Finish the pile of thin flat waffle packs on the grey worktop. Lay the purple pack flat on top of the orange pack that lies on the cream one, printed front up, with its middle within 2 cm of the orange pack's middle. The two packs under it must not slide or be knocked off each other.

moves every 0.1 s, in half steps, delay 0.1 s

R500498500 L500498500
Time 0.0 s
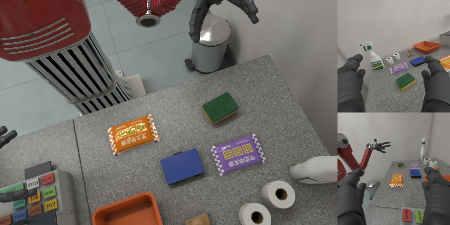C568 R407620270588507548547509412126t518426647i518574647m482574647r482426647e316653303 L526614353511507401406532492126t518574647i518426647m482426647r482574647e467671426

L504502486504504501500t500496500i500504500m500504500r500496500
L510510465508508500500t500493500i500508500m500508500r500492500
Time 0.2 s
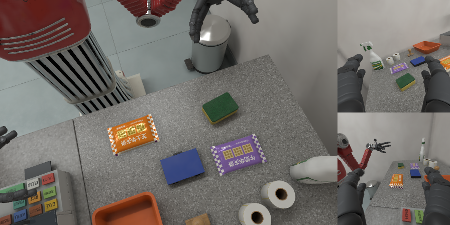C568 R407620270588507548547509412126t518426647i518574647m482574647r482426647e316653303 L526615352510508401405532493126t518573647i518427647m482427647r482573647e468671426

L518518442515514500500t500490500i500510500m500510500r500490500
L523524430519518501500t500496501i500506502m500506502r500494502
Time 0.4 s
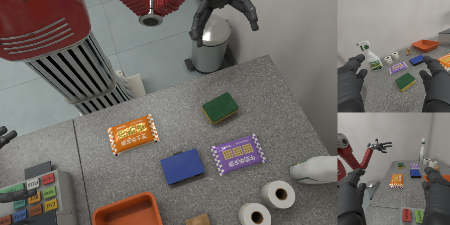C568 R407620270588507548547509412126t518426647i518574647m482574647r482426647e316653303 L528617346505513401405532499117t518567647i518434647m482434647r482566647e473669425

L523526424523522501500t500484503i500525504m500525504r500475504
L523526424527524500500t500502499i500501499m500501499r500499499
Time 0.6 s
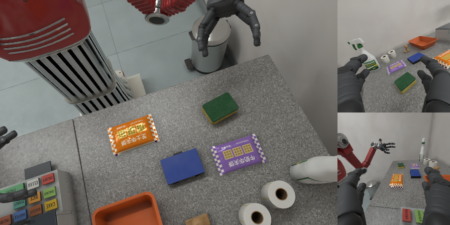C568 R407620270588507548547509412126t518426647i518574647m482574647r482426647e316653303 L530620338497521402405531509105t518562648i518441649m482441649r482559649e481665424

L522526427527526500500t500501499i500497498m500497498r500503498
L520526429528526502500t500499500i500502499m500502499r500498499e587448471
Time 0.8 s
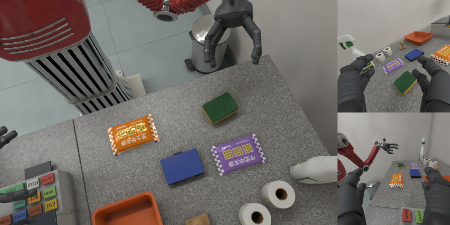C568 R407620270588507548547509412126t518426647i518574647m482574647r482426647e316653303 L532623330488530405407530521105t518563647i518442648m482442648r482558648e491660423

L519526432528526502500t500480502i500528500m500528500r500472500e581446465
L520526433527526500500t500496500i500503500m500503500r500497500
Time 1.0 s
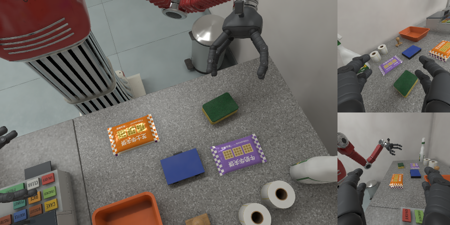C568 R407620270588507548547509412126t518426647i518574647m482574647r482426647e316653303 L534627323479539411409526533088t518555649i518451649m482451649r482549649e500655419

R499496502 L517528432527526500500t500507498i500487498m500487498r500513498
L517528432527524500500
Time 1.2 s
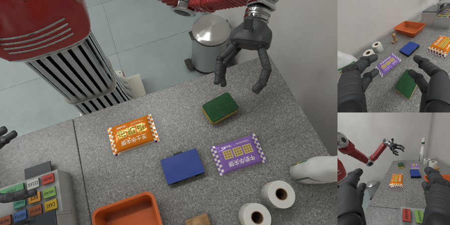C568 R407620270588507548547509412126t518426647i518574647m482574647r482426647e316653303 L536630316470548417413522544091t518556648i518449649m482449649r482551649e508648415

L516530430527524500500
L515534431527526500500e550438422
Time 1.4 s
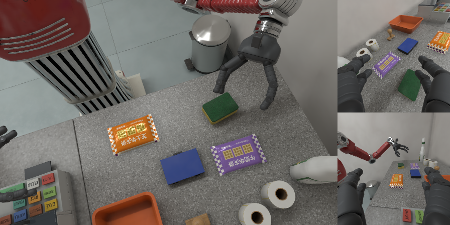C568 R407620270588507548547509412126t518426647i518574647m482574647r482426647e315653303 L538634309463556426417517554107t518561647i518439647m482439647r482561647e515640409

L515538431525524501500e537446407
L513538433523522499500e520456402
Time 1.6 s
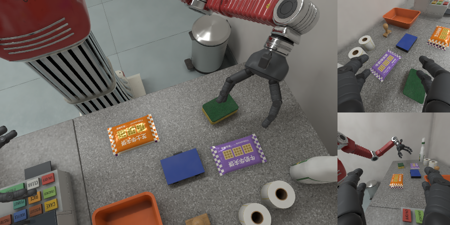C568 R407620270588507548547509412126t518426647i518574647m482574647r482426647e315653303 L539639302456562435423510563108t518562647i518438647m482438647r482562647e519634399

L509540433523520499500e510460395
L506540436519518501500e498464396
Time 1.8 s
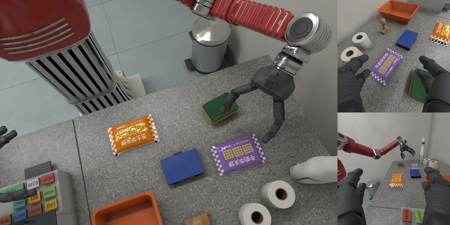C568 R407620270588507548547509412126t518426647i518574647m482574647r482426647e315653303 L540643295451567444428505569108t518562647i518438647m482438647r482562647e520630388

L503540443515514500500
L500532458508506498500
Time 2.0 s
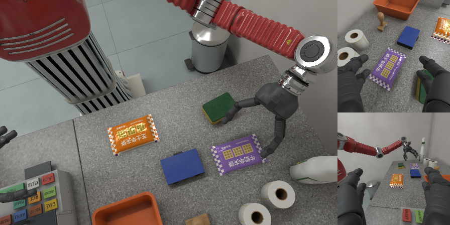C568 R407620270588507548547509412126t518426647i518574647m482574647r482426647e315653303 L541648289447570451432500574108t518562647i518438647m482438647r482562647e520626378

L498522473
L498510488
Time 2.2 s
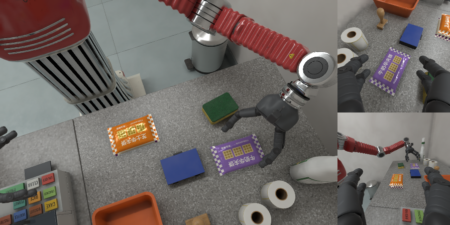C568 R407620270588507548547509412126t518426647i518574647m482574647r482426647e316653303 L540651285447571453433499574108t518562647i518438647m482438647r482562647e519625374

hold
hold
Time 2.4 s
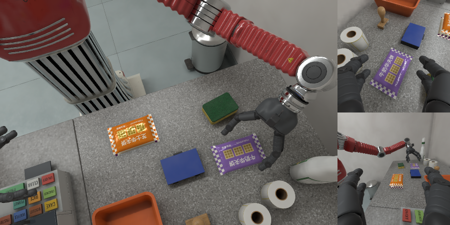C568 R407620270588507548547509412126t518426647i518574647m482574647r482426647e316653303 L540652285448571453433500574108t518562647i518438647m482438647r482562647e519626374

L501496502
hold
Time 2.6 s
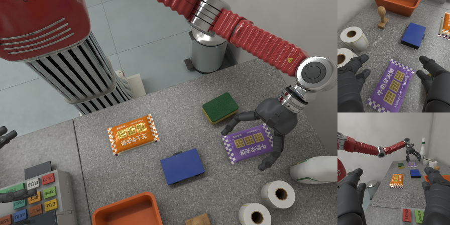C568 R407620270588507548547509412126t518426647i518574647m482574647r482426647e316653303 L540652285448571453433500574108t518562647i518438647m482438647r482562647e519626374

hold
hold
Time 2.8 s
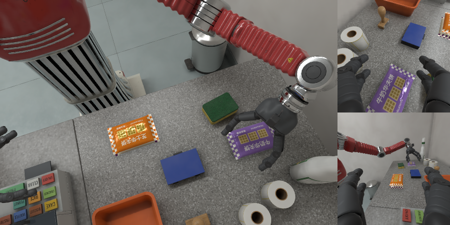C568 R407620270588507548547509412126t518426647i518574647m482574647r482426647e316653303 L541652285448571452433500574108t518562647i518438647m482438647r482562647e519626374

hold
L512498511501500498500
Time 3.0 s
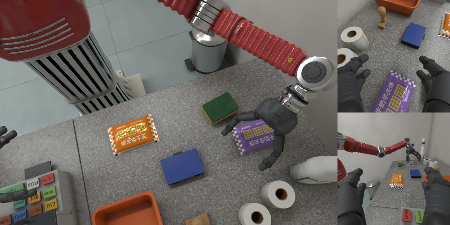C568 R407620270588507548547509412126t518426647i518574647m482574647r482426647e316653303 L541651285448571452433500574108t518562647i518438647m482438647r482562647e519626374

L524498524503500497500
L533502532505498494500
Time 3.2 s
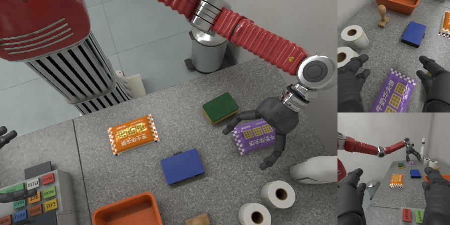C568 R407620270588507548547509412126t518426647i518574647m482574647r482426647e316653303 L543652287449572453433500574108t518562647i518438647m482438647r482562647e519625375

L533510534506498492500
L527524527506498492500
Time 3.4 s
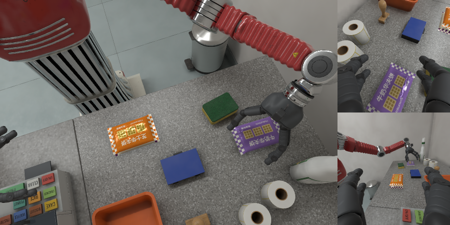C568 R407620270588507548547509412126t518426647i518574647m482574647r482426647e316653303 L547653291451574454432500573108t518562647i518438647m482438647r482562647e521624377

L515534514505498494500
L506540506503498497500
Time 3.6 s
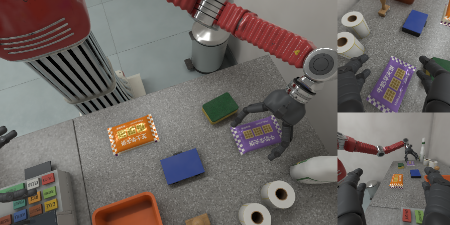C568 R407620270588507548547509412126t518426647i518574647m482574647r482426647e316653303 L549657292453576455431500573108t518562647i518438647m482438647r482562647e521624378

L501534504
L499528502
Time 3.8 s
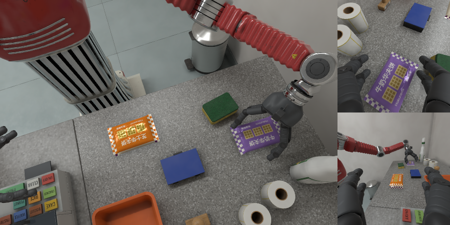C568 R407620270588507548547509412126t518426647i518574647m482574647r482426647e316653303 L549661293453577456431500572108t518562647i518438647m482438647r482562647e520625378

L498520501
hold
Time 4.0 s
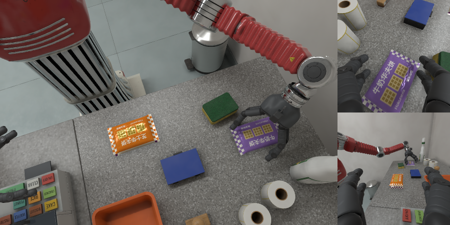C568 R407620270588507548547509412126t518426647i518574647m482574647r482426647e316653303 L549663292454577455431500572108t518562647i518438647m482438647r482562647e520626378

hold
L501498502
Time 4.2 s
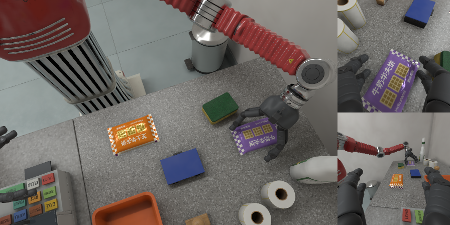C568 R407620270588507548547509412126t518426647i518574647m482574647r482426647e316653303 L549664292454577456431500572108t518562647i518438647m482438647r482562647e520626378

hold
L501494502
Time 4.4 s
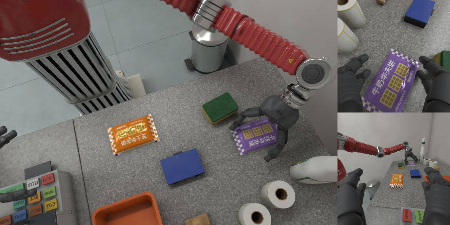C568 R407620270588507548547509412126t518426647i518574647m482574647r482426647e316653303 L549664293454577456431500572108t518562647i518438647m482438647r482562647e520626378

L498480501
L501462502
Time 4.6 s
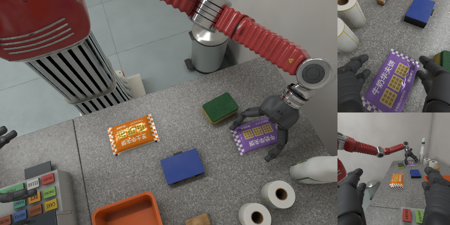C568 R407620270588507548547509412126t518426647i518574647m482574647r482426647e316653303 L549663292454577456431500572108t518562647i518438647m482438647r482562647e520626378

L504448505
L509446510e506486498
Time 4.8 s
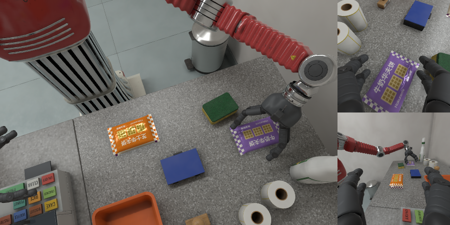C568 R407620270588507548547509412126t518426647i518574647m482574647r482426647e316653303 L549658293454577455431500572108t518562647i518438647m482438647r482562647e521624378

L513478517
L516514518
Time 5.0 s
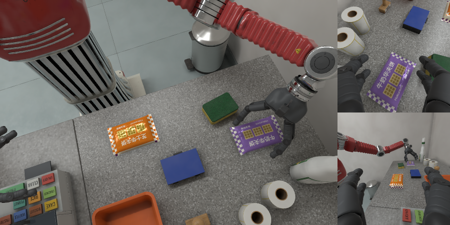C568 R407620270588507548547509412126t518426647i518574647m482574647r482426647e316653303 L551655294454577455431500572108t518562647i518438647m482438647r482562647e521623378

L512536513
L504536507e505496511
